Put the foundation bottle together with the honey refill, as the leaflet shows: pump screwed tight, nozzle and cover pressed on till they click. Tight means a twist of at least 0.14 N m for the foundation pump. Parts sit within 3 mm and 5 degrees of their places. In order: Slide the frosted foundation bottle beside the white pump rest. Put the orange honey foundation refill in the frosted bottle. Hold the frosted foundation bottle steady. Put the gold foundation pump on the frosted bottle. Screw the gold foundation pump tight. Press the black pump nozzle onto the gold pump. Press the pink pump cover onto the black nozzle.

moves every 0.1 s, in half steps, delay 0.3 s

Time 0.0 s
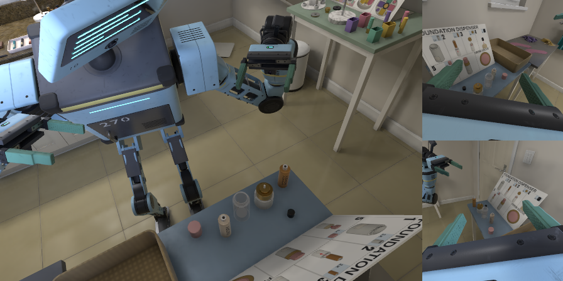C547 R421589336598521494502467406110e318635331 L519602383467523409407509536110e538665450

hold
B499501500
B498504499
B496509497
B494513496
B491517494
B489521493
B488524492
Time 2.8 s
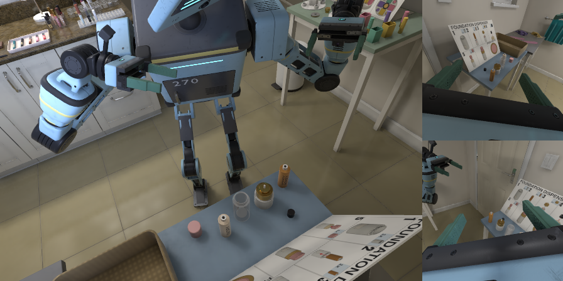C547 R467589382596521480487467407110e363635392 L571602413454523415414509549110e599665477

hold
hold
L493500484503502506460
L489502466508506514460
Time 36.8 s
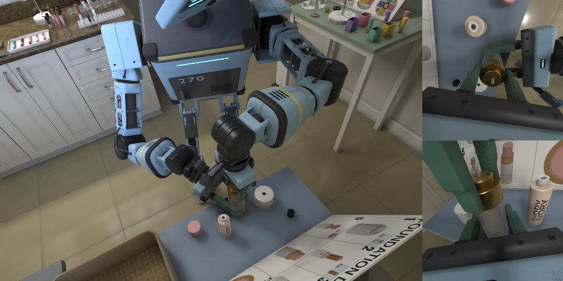C547 R504666341579527445442500418046e403679414 L500655343499600500460499592045e560607391

L501500499497584500500
L501500499497568500500
L500500497499558499500
L500500497499544499500
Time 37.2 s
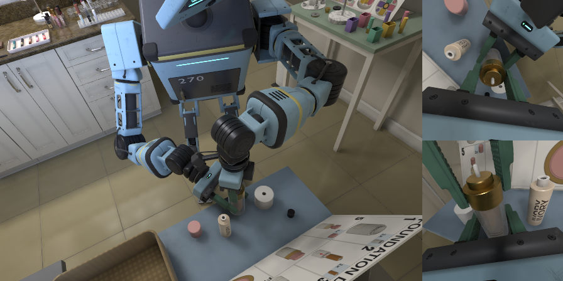C547 R504666341578528445442500418046e403679413 L500655343500600501536499593045e560607390

L500500497497532500500
L501500499497524500500
L501500499497516500500
L501500499499508501500
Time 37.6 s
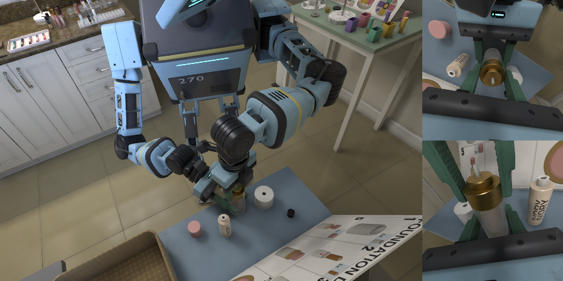C547 R504666341578528444442500418046e403679414 L500655343500600501572499570045e560607390

L500500497500504500500
hold
hold
L500500500499500501515
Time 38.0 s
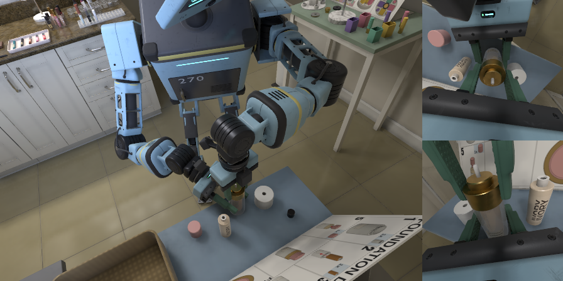C547 R504666341578528444442500419046e404679414 L500655343500600500580500560045e560607391

hold
hold
hold
L500500500500498500500
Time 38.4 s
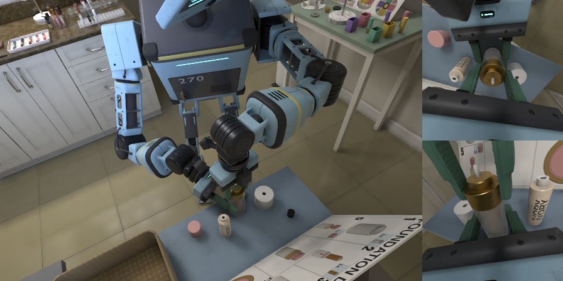C547 R504666341578528444442500419046e403679414 L500655343500600500580500560052e560607390

L500492500501490501500
L501480501504480504500
L503470503507460510500
L507464501510440516500
L514468500513432519500
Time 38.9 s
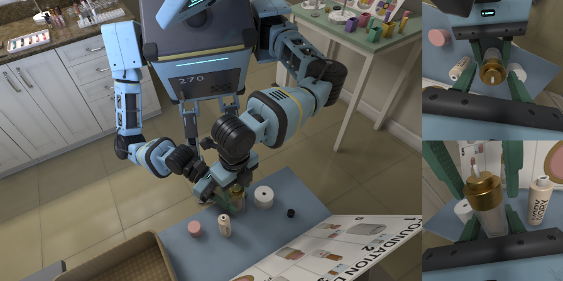C547 R504666341579528445442500418046e403679414 L500655343499600500578500562060e560607391

L521474499513430521500
L530484496508428523500e559504520
L534494495505428523500
L537504495503428523500
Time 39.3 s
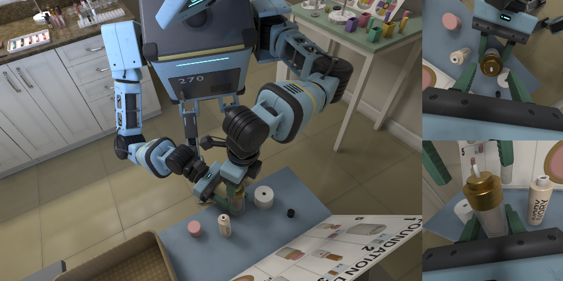C547 R504666341579528445442500418046e403679414 L502648343488599505548501588060e564606392

L537510492498428524480
L537512489494428523500
L537518489493428521500
L537520489491428520500
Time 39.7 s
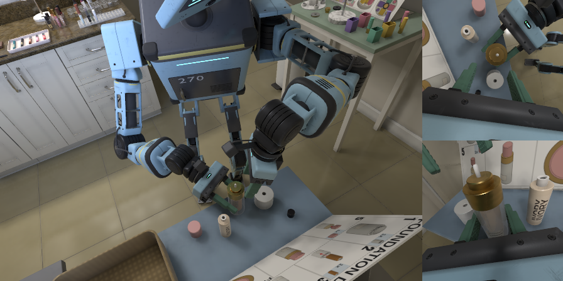C547 R504666341578528445442500418046e403679414 L509646342471596498495501600060e578608397

L537520489490428518500
L538522488490428513500
L540526489491426508500
L540530492494424506500
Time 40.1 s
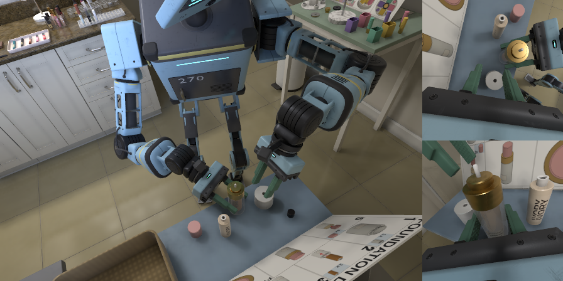C547 R504666341578528445442500418046e403679414 L517650339464589474444501583040e592614406

L542532495499424504500e501506501
L542532495500424503500
L538534496500424500500
L533538499500426500500
